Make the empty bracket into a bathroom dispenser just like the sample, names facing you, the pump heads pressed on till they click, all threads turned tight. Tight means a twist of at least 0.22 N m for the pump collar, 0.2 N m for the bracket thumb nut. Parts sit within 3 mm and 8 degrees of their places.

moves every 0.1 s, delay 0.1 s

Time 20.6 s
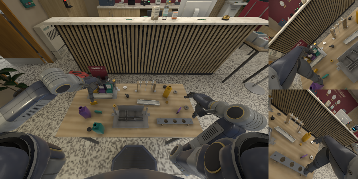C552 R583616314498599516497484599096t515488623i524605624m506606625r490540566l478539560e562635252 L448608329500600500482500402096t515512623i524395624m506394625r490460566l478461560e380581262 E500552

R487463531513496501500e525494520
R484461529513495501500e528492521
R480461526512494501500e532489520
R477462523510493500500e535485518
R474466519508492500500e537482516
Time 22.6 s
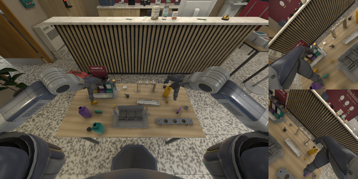C552 R557607329500600502482498598096t515488623i524605624m506606625r490540566l478539560e625583261 L448608329500600500482500402096t515512623i524395624m506394625r490460566l478461560e380581262 E500552

R503505496497502499500e503493499
R502501498499501500500
hold
R500500499
hold
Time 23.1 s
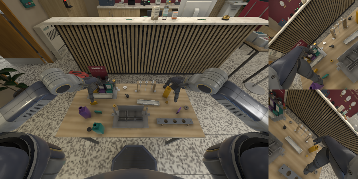C552 R558609328500600500483500599096t515488623i524605624m506606625r490540566l478539560e625581260 L448609329500600500482500402096t515512623i524395624m506394625r490460566l478461560e380581262 E500552

hold
hold
R500499498
R500499497
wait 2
R500499499
hold
R496503502500501500500t500507501i500490501m500492500 L496504499t500493501i500510501m500507500
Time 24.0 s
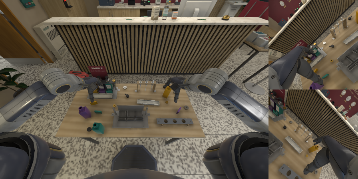C552 R558609328500600500483500599096t515488623i524605624m506606625r490540566l478539560e625582260 L448609329500600500482500402096t515512623i524395624m506394625r490460566l478461560e380581262 E500552

R490509509500503500500t500512501i500485501m500488500 L488513498500498500500t500488501i500515501m500512500
R482518517500506500500t500512501i500486500m500488500 L480525498500496500500t500488501i500514500m500512500
R475529525500508500500t500512500i500496500m500488500 L474538499501495500500t500487500i500511500m500512500e503523464
R472538527500508500500t500505500i500496500m500495500 L472548499501494500500t500488500i500512500m500512500e507525461
R473544526501508500500t500505500m500495500 L475553499500495500500t500487500i500513500m500512500e509525463
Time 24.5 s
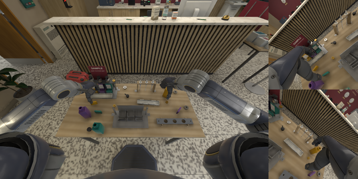C552 R549619337500600499493501600073t515503624i524591625m506591625r490540566l478539560e618587276 L439622329500600500489500401070t515496624i524413625m506409625r490460566l478461560e381591246 E500552

R476548524501508500500t500505500i500496500 L480555498500496500500t500487500i500512500m500512500e513524469
R479551520501507500500t500502500i500499500 L484557498501496500500t500489500i500507500m500512500e515523474
R483554516501505500500 L488556498t500490500i500505500m500511500
R487556513501504500500e479524505 L492554499500499500500t500498500i500504500m500505500
R490556510501504500500e481521502 L496546499500499500500t500498500m500503500
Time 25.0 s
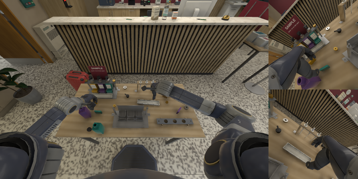C552 R538647349500600499505501600066t515507624i524587625m506588625r490540566l478539560e605600284 L429654328500600500495500400037t515479624i524427625m506428625r490460566l478461560e389603233 E500552

R494555507e483521498 L499533499i500501500
R497547503e487518496 L500519499t500492499i499503499m500505499r500500498l500500499
R499533501501501500500 L500509499t500499500i500501500m500501500r500500499l501500500
R500519500 Lt500494499i500504500m500503499r500500499l500500499
R500509499 L500500499t500502500i500499500m500498500r500500501l500500501
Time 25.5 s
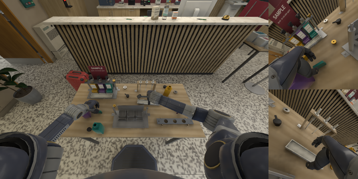C552 R535671352501600500509500600066t515506624i524587625m506588625r490540566l478539560e598608283 L428667328500600500495500400029t515476624i523431625m506431625r490460565l479461559e392607232 E500552

R501503499
hold
hold
hold
R501506498t500505500i500495500m501495500
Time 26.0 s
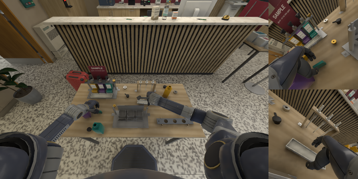C552 R535673352501600500509500600066t515506624i524587625m506588625r490540566l478539560e598608282 L428667328500600500496500400032t515477624i523430625m506430625r490460566l478461560e392607232 E500552

R502513498
R502513499t500505500i500495500m500495500
R501509499t500505500i500495500m500495500
R500506499t500504500i500495500m500495500
R500503499t500504500i500495500m500495500
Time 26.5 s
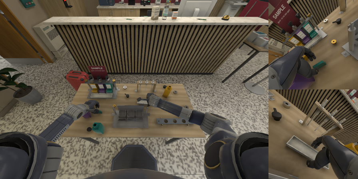C552 R535679352501600500509500600051t515514624i524579625m506580625r490540566l478539560e597611281 L428667328500600500496500400032t515477624i523430625m506430625r490460566l478461560e392607232 E500552

R500501499t500504500i500495500m500495500
Rt500504500i500495500m500495500
Rt500504500i500495500m500495500
Rt500504500i500495500m500495500
Rt499500500i500495500m500495500
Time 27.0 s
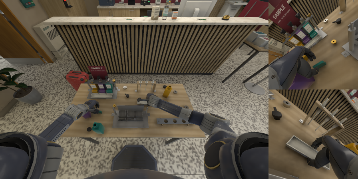C552 R535679352501600500509500600040t515518624i524573626m506573626r490540566l478539560e597611281 L428667328500600500496500400032t515477624i523430625m506430625r490460566l478461560e392607232 E500552

Rt500502500i500499500m500499500
Rt500509499i499497499m500497499r500501498l500500499
Rt501515498i499496499m500496498r500500497l501500497
Rt501516497i499494499m500494498r500500497
Rt501516497i499492499m499492498r500500497
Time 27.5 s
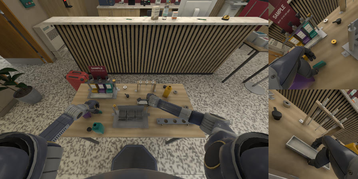C552 R535679352501600500509500600038t515519624i523572626m507572625r490540563l479540557e597611281 L428667328500600500496500400032t515477624i523430625m506430625r490460566l478461560e392607232 E500552

R501497499i499491498r500500497l501500498
R501487499r500500497l500500498e504493504
R500475499r500500497l500500498e507489506
R500461499r500500497l500500498e509486507
R501449499e510482509
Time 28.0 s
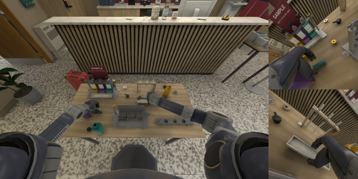C552 R535669352501600501509499600037t515519624i523571625m506572626r491540559l479540554e599607283 L428667328500600500496500400032t515477624i523430625m506430625r490460566l478461560e392607232 E500552

R501443500r500501498l500501498e509479512
R498443497e507479513
R488451485499499500500e501485513
R478462472r499501499l500501499e494492513
R469476462500498500500e486499514
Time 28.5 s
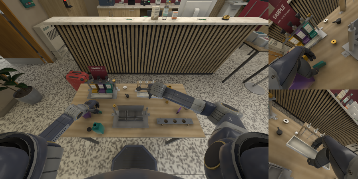C552 R530641346500600500508500600037t515519624i523571625m506572626r490541557l479541552e601598289 L428667328500600500496500400032t515477624i523430625m506430625r490460566l478461560e392607232 E500552

R465486456500498500500e480504514
R463493454499498500500r500501499l500501499e474508515
R463498454499498500500e468511515
R464503454500498500500e464513514
R464507455500498500500e460514511
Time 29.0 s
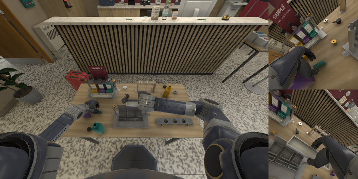C552 R510638321500600500504500600037t515519624i523571625m506572626r490542556l478542551e586603297 L428667328500600500496500400032t515477624i523430625m506430625r490460566l478461560e392607232 E500552

R465513456500498500500e458515506
R468521459500498500500e462516501
R479536473e480516494
R491549488499499500500e498514488
R499553496e506512487
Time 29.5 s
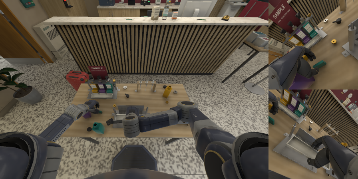C552 R496655305501600500501500600037t515519624i523571625m506572626r490542556l478542551e572611296 L429667329500600500496500400032t515477624i523430625m506430625r490460566l478461560e393607232 E500552

R502549498e506509490
R502537499e503506493
R501523499
R500511499
R501504499
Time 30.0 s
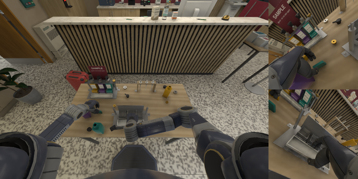C552 R496672304501600500501500600037t515519624i523571625m506572626r490542556l478542551e573615292 L428667329500600500496500400032t515477624i523430625m506430625r490460566l478461560e392607232 E500552

R501501500
R501500500
hold
hold
R498502498508500501500
R496505497516501501500
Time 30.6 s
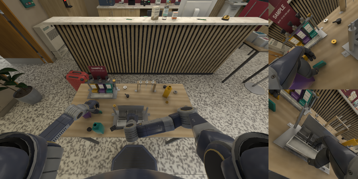C552 R496673305500600501501499600037t515519624i523571625m506572626r490542556l478542551e572615292 L428667329500600500496500400032t515477624i523430625m506430625r490460566l478461560e392607232 E500552

R497506496514501501500
R499507496509500501500
R503505497
R505501497501500500500
R506499497
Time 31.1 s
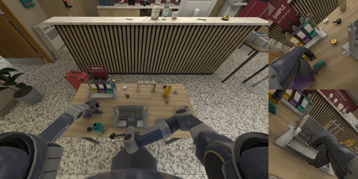C552 R495676304499598519502481598037t515519624i523571625m506572626r490542556l478542551e569617290 L428667329500600500496500400032t515477624i523430625m506430625r490460566l478461560e392607232 E500552

R505500497
R502501498499500499500
R500502499498500498500
hold
hold
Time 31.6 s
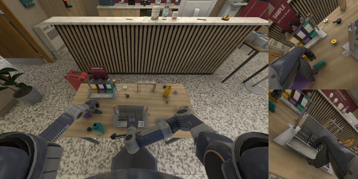C552 R496677304501598518501482598037t515520624i523572625m506572626r490542556l478542551e570617290 L428667329500600500496500400032t515477624i523430625m506430625r490460566l478461560e392607232 E500552

hold
Rt500508499i500496500m500496499
R501499499t500499500i500499500m500499500e498498503
R501498499t500498500i500501500m500501500
R501497499t500497500i500503500m500503500
R501491499496500500500t500497500i500504500m500504500
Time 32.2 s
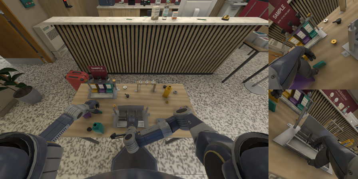C552 R496676304501598518501482598041t515518625i523573626m506573626r490542556l478542551e569617291 L428667329500600500496500400032t515477624i523430625m506430625r490460566l478461560e392607232 E500552

R501484501492500500500t500494500i500507500m500507500r500499502l500499501
R501484502490500501500t500496500r500497503l501498505
R501488501489500501500t500498500r500499506l500498503
R500493500492500500500r500499504l501498505
Rm500500499r500500503l500499504
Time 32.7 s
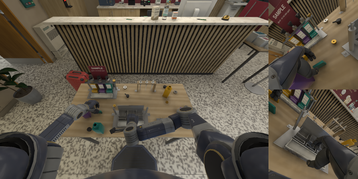C552 R496670304500600502501498600053t515513625i524580626m506581626r490540560l478540555e573615292 L428667329500600500496500400032t515477624i523430625m506430625r490460566l478461560e392607232 E500552

R501499500499500500500r500500502l501499504
Rr500500502
Rr500500502
R501499499r500500502l500500501
Rr500500502 L501500499t500497500i500502500m500503500
L501507498500501500500t500496500i500503500m500504500
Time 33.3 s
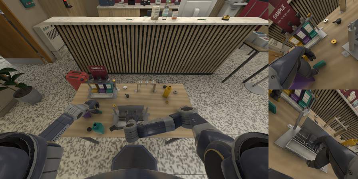C552 R496669304500600500501500600052t515513625i524580626m506580625r490540565l479539559e573615292 L428667329500600500496500400032t515477624i523430625m506430625r490460566l478461560e392607232 E500552

L502513498500502500500
L502513499t500497500i500503500m500504500
L501511499t500497500i500503500m500504500
L501506499i500503500m500504500
L501503499t500497500i500503500m500504500
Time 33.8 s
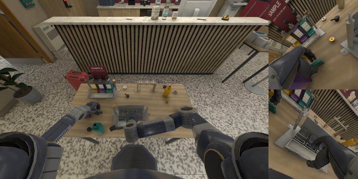C552 R496669304500600500501500600052t515513625i524580626m506580625r490540566l479539560e573615292 L429673328500600500494500400021t515472624i523435625m506436625r490460566l478461560e394608232 E500552

Lt500497500i500503500m501504500
Lt500497500i500503500m501504500
Lt500497500i500503500m500504500
Lt500497500i500503500m500504500
Lt500497500i500504500m500505500
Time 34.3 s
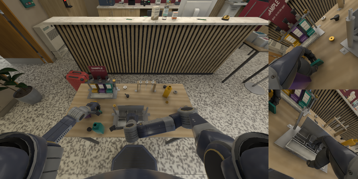C552 R496669304500600500501500600052t515513625i524580626m506580625r490540566l479539560e573615292 L429674328500600500494500400012t515467624i523439625m506442625r490460566l478461560e394609232 E500552

Lt500497500m500505500
Lt499501500i500504500m499500500
Li500504500m500499500
Li500502500
Lt501493499m500504499r500500499l501500499
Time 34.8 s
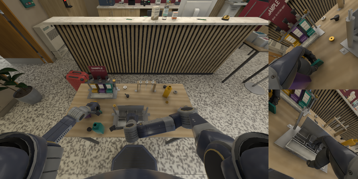C552 R496669304500600500501500600052t515513625i524580626m506580625r490540566l479539560e573615292 L429674328500600500494500400009t515468624i524444625m506444626r490460566l478461560e394609232 E500552

R501498499 L501498499t502487497i499502499m499507498r500500497l501500497
R502487500 L501487499t502484495i499504498m499508497
R504473501e501493507 L501472499i499506497r500500497l501500497
R509459505e506487511 L500457499i499507497m500508496r500500497l501500497
R514450510500499500500e512483512 L502447499500501500500r500500497
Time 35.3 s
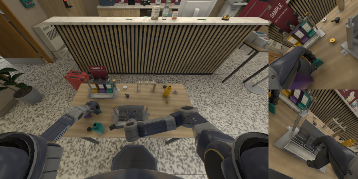C552 R497661304500600500501500600052t515513625i524580626m506580625r490540566l479539560e574612295 L429666328500600500494500400005t516464624i523443625m506445626r490460563l479461557e391605232 E500552

R522449515500498500500e521480510 L508444498500507500500r500500497l500500498
R529451519500497500500e529478506 L515448497500515501500r500500497l500500498
R534455523500497500500e536477501 L526462495500526501500
R538460526500497500500e541476494 L535476493500535500500r500499497l500499498
R541465528500497500500e544477487 L538485492500539499500
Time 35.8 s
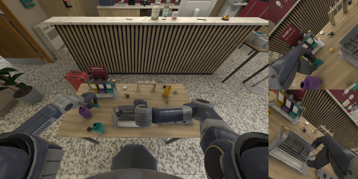C552 R512635315500600500497500600052t515513625i524580626m506580625r490540566l479539560e592600296 L437640327499600500464500407005t516465624i523443625m507445626r490460559l479460553e380587241 E500552

R543469530500496500500e544478480 L538490492500540499500
R545473532500496500500e543480474 L538492493500540500500t500487496r499499499l500499499e499491536
R547477533500496500500e538483470 L538494494500539500500e505500539
R548483533501496500500e532487468 L538496493500539499500e510502543
R549488534501496500500e526490469 L538497492500540499500m499509496r500498499l500499499
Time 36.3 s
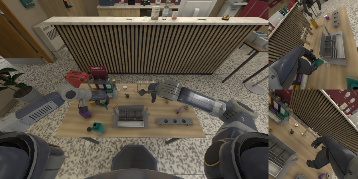C552 R536619333500600499489501599052t515513625i524580626m506580625r490540566l479539560e613589281 L458635323499600500410500457005t516465624i523444625m507445626r490459557l478459552e380581261 E500552

R547496533501496500500e519495472 L538498492500540500500
R542504529500497500500e512499478 L538499493500539500500
R529511519500498500500 L537500493500539500500
R515514509 L537501492500540500500
R506510503501499499500 L537502492500540500500e542500551
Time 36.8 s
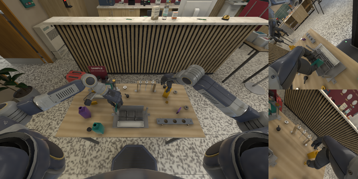C552 R557621347500600499484501599052t515513625i523580626m506580625r490540566l479539560e619590270 L478635319500600500405500532005t516465624i523444625m506446626r490457556l478458551e394583289 E500552

R501504500 L537503492500539500500e548498548
R500501499 L537505492500539500500e553498543
L537507492500539500500e558498538
L537509492501539500500e563498532
L537513492501538499500e566499525
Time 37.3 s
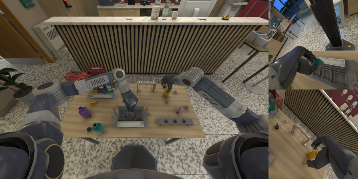C552 R558623348501600500483500599052t515513625i523580626m506580625r490540566l479539560e619590269 L499638315500600500453500588005t516465624i523444625m506446626r490457556l478458551e425581311 E500552

L533524493500535500500e565503516
L527535494500529500500e558509507
L515545496501517499500e538516499
L503549498e519521494
L498539499e508519493
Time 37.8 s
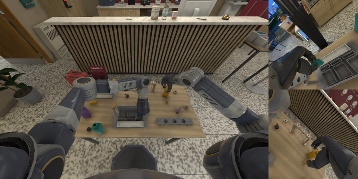C552 R558623348500600500483500599052t515513625i523580626m506580625r490540566l479539560e618590269 L513656312500600500502500600005t516465624i523444625m506446626r490457556l478458551e449588313 E500552

L498525499e507512496
L499513499
L500505499
L499501499500500500500
L499499499
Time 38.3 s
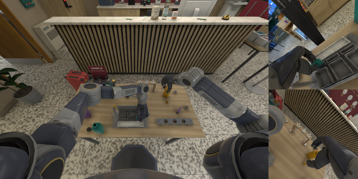C552 R558623348501600500483500599052t515513625i523580626m506580625r490540566l479539560e618590269 L513667312500600500501500600005t516465624i523444625m506446626r490457556l478458551e451591312 E500552

hold
hold
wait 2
L498499499
R498499498
hold
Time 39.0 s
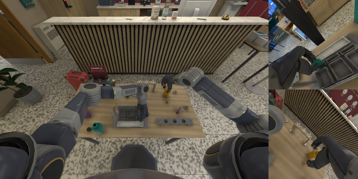C552 R558623348500600500483500599052t515513625i523580626m506580625r490540566l479539560e618590269 L513667312500600500501500600005t516465624i523444625m506446626r490457556l478458551e450591312 E500552

hold
hold
L501503498505507504500
L502506496510512506500
L502505495510509504500
L500504495508503502500
